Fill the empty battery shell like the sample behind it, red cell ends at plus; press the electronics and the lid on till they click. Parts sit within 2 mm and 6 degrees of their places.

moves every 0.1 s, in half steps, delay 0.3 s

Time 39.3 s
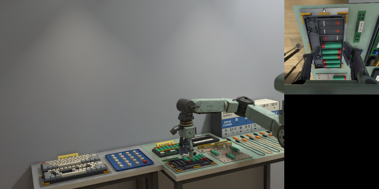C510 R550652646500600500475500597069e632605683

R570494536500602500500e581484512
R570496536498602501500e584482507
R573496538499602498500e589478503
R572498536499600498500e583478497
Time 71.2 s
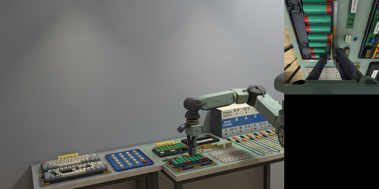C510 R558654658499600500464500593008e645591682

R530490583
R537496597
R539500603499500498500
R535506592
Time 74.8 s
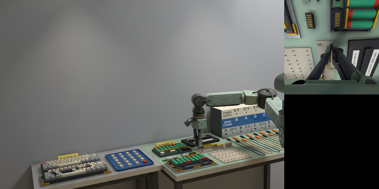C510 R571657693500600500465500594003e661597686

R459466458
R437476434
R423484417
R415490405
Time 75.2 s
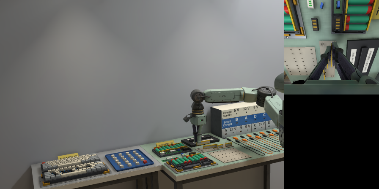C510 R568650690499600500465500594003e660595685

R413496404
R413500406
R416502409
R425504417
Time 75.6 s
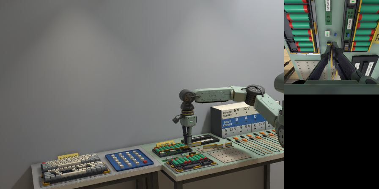C510 R552647672500600500465500594003e644591682

R436508430
R455510451
R474512472
R488512487
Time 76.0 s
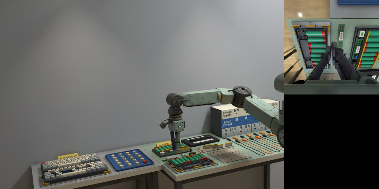C510 R533648652500600500465500594003e620591674

R494510495
R500506500
hold
hold
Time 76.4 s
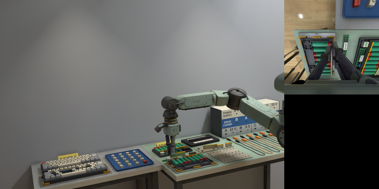C510 R529650648500600500465500594003e617592672

hold
R500506500500498500500
R500512500
R500514500
R502512499
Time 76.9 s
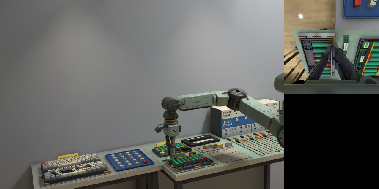C510 R529651648500600500465500594003e617593672

R501510497
R499510498
R500508500
R500508500
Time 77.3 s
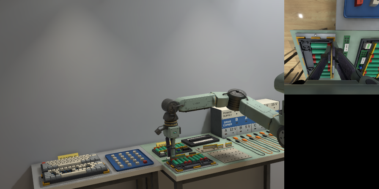C510 R530653648500600500464500593003e617594673

hold
hold
hold
R500500500500500500510
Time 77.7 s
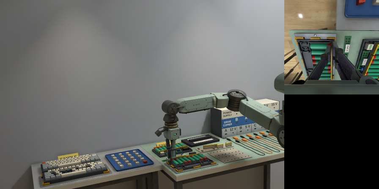C510 R530655648500600500464500593003e617595673

R500500500500500500503
R500494500
R500482500
R509476508
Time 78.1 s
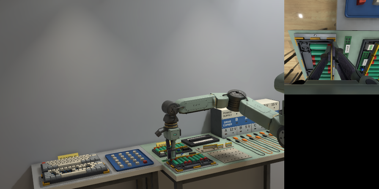C510 R530655648500600500464500593005e617595673

R526478521500502500500
R549484541500504500500
R571488559500504500500
R588490573500506500500
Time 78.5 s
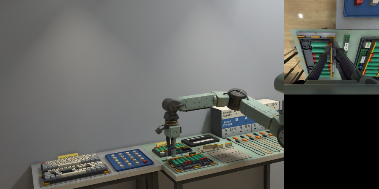C510 R531652649500600500464500593008e618593673

R596492578499506498500
R599498582499506498500
R602500583499508498500
R599502582499506498500
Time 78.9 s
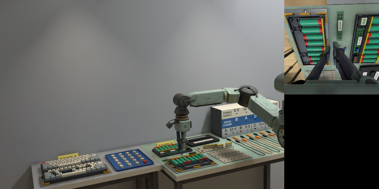C510 R547649662499600500468500595008e633591679

R599504582499506498500
R593506575499506498500
R583508568
R563510551502502499500
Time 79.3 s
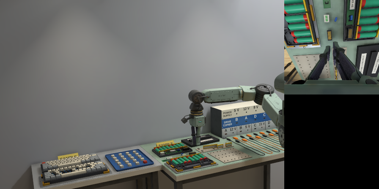C510 R571649682499600500473500596008e662592684

R540510533502502499500
R521510519
R509512508
R503510501
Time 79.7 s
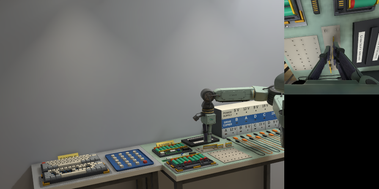C510 R584651693499600500475500597008e674593683

hold
hold
hold
R500504500
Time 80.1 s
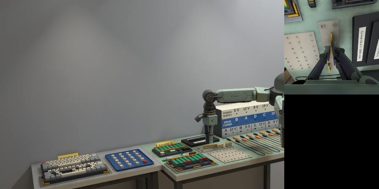C510 R586653694500600500476500597008e676594683

R500512500
R500516500
R500514500
R500512500
R500510500
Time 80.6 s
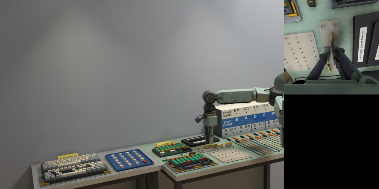C510 R586655694500600500476500597008e676595683

R499506498
R499504498500502500492
hold
hold
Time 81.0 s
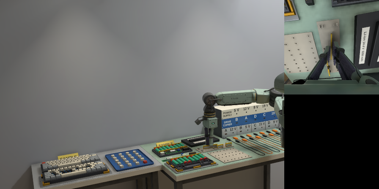C510 R586657694500600500475500597008e676596684

hold
hold
hold
hold
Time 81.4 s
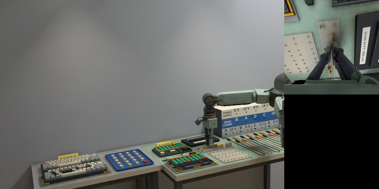C510 R586657694500600500476500597004e676596684

hold
R500496500
R500480500
R497462497
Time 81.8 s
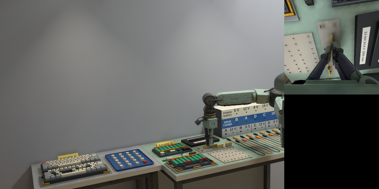C510 R586657694500600500476500597003e676596684

R486458475500498500500
R468464447500496500500
R451476417499494498500
R438484398499492498500
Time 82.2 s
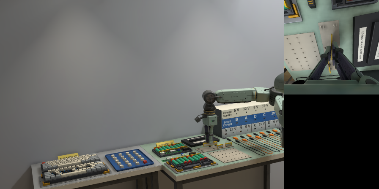C510 R586652693500600500476500597003e676594683

R435492388500492500500e430496503
R431496383499492503500e416518508
R431498381498492501500e408514502
R435502388498494501500e407498490
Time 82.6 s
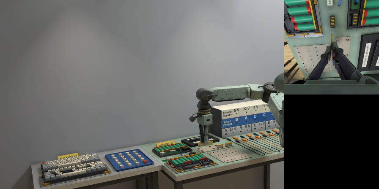C510 R573647672500600501471500596003e662589683

R440504397500494500500e413494484
R450508415e425496482
R463512436498498501500
R477512461499498503500
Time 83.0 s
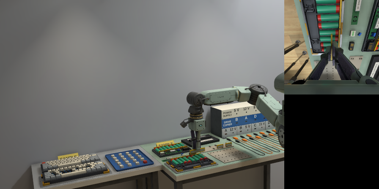C510 R561647650500600500467500594003e647591682

R490512482
R497510497
hold
R500502500
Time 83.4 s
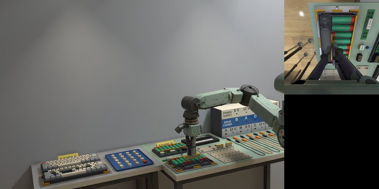C510 R554649638500600500465500594003e634590679

hold
hold
R500502500
R501504497
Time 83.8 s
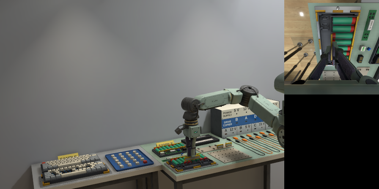C510 R553651638500600500465500594003e634591679

R501510497
R500514500
R500512500
R500506500
R501502502
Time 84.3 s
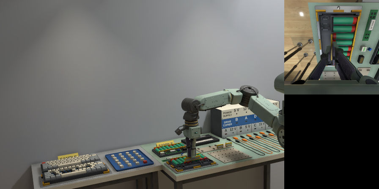C510 R554652637500600500465500594003e634591679

R499500504
hold
R499502503
R500506500
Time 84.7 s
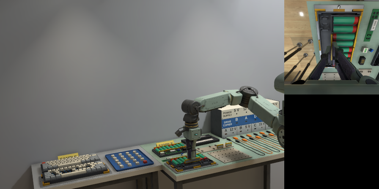C510 R553653638500600500465500594003e634592680

R500508500
R500508500
R500508500
hold
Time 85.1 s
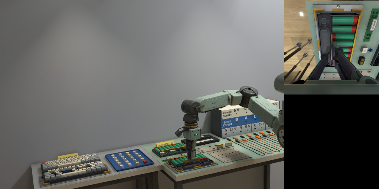C510 R553654638500600500465500594003e634592680

hold
hold
R500500500500500500510
R500500500500500500503
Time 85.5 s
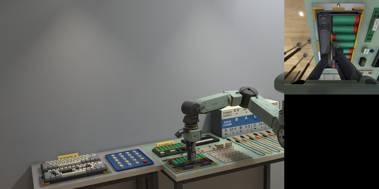C510 R553655638500600500465500594003e634593680

R500494500
R500482500
R509476508
R522478522
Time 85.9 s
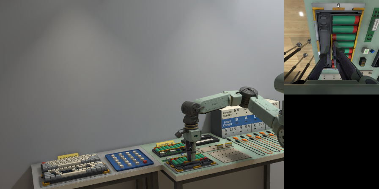C510 R553655638500600500465500594008e634593680

R541484544
R562488564
R577492578
R586494586500498500500
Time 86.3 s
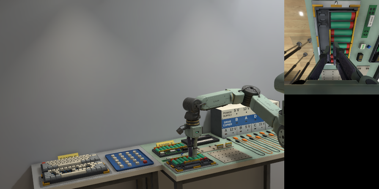C510 R558650643500600500465500594008e640591681

R590496591
R590498593
R587500590
R590500591
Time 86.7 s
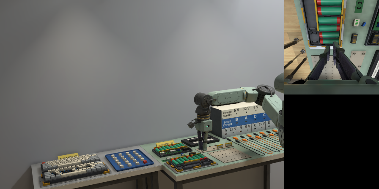C510 R576649661499600500464500593008e664593684

R587502590
R588504592
R580506581
R571508570
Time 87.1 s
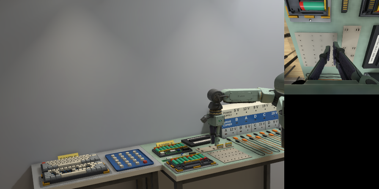C510 R593649678499600500464500593008e681596683

R553510554501498497500
R534512535
R517510520
R507510508
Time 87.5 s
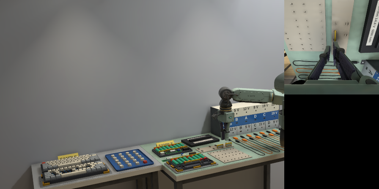C510 R609650695499600500464500593008e697601678

R501508502
hold
hold
hold
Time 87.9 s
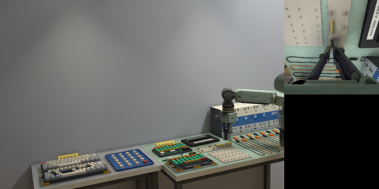C510 R613653699500600500463500593008e700602677

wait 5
R500506500500502500500
R500512500
R502516499500502500500
R502516499
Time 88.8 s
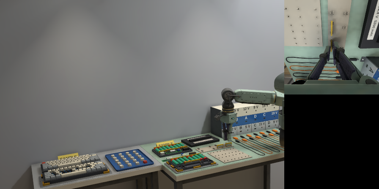C510 R613653699500600500463500593008e700602677

R500512500
R498510501
hold
R500504500500500500492
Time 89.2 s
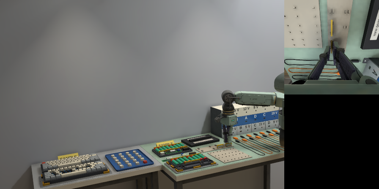C510 R613656699500600500464500593008e700604678

hold
hold
hold
hold
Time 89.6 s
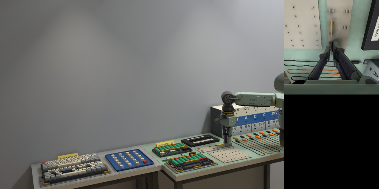C510 R613657699500600500464500593004e700605678

hold
hold
hold
R500496500
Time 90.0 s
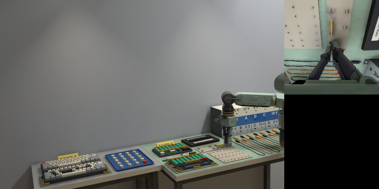C510 R613657699500600500464500593003e700604678

R500478500
R497462497
R483462480
R468470458
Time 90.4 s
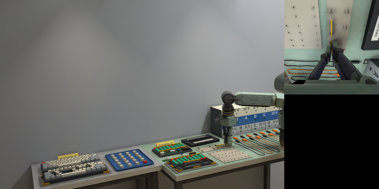C510 R613657699500600500464500593003e700604678

R448478435
R433484416
R427490408
R424494405498500501500
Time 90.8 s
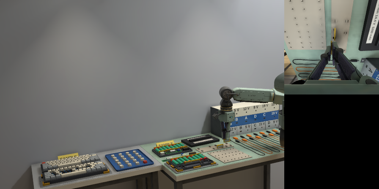C510 R606648690500600500464500593003e695599679

R421496403
R424498405
R424502407
R427504408
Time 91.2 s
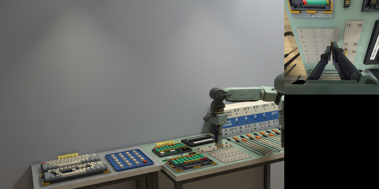C510 R592647672501600500464500593003e683594682

R435506420
R448508435
R465510457
R479510473
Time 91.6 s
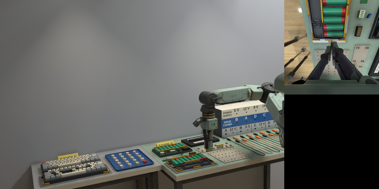C510 R576647652501600500464500593003e663590683

R490510488
R497510497
hold
hold
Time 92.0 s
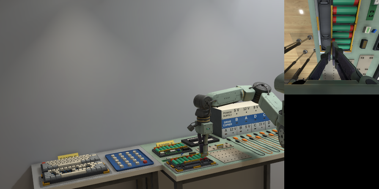C510 R569649644500600500464500593003e651588682

hold
R502502499504500501500e497512505
R501506497508502504500e498518507
R499512498e496522508
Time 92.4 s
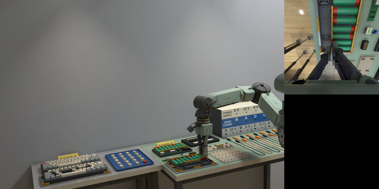C510 R569650644500600500464500593003e651589682

R500514500e494524506
R500512500e495520506
hold
R500502500
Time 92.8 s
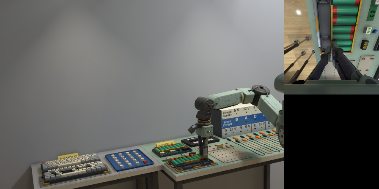C510 R569653643498600503465496594003e650594684

R499502503
hold
R499500503
R501504502
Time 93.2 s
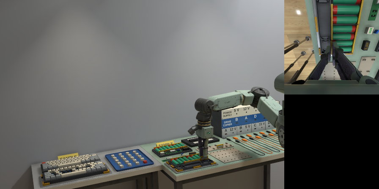C510 R569654644498600503465496594003e650595684

R501508502
R500508500
R500506500
R500504500
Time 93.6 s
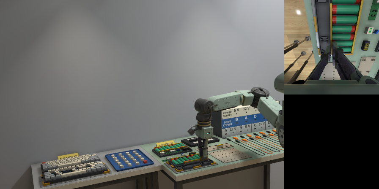C510 R569654644498600503465496594003e650595684

R500502500
hold
hold
R500500500500500500510
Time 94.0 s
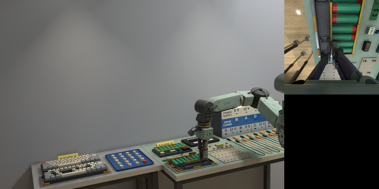C510 R569655644498600503465496594003e650596684

R500500500502500499503
R500494500
R500482500
R507476508
R517478526498500501500
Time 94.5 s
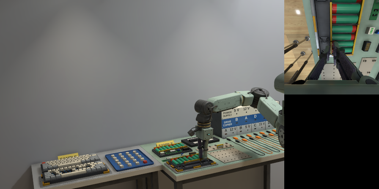C510 R569655644499600504465496594008e649595684

R532482553
R548486577497500499500
R560492596
R564496603497500499500
